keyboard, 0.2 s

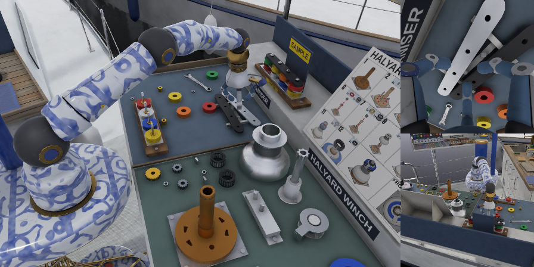R 149 671 940, 10 99 5, -88 11 -46, 46, tips 0 -40 137, 23 13 132, -23 13 132. Base. Camera 1577, 1 66 75, 100 -1 0

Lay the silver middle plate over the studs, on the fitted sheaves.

> d5 f23 s1
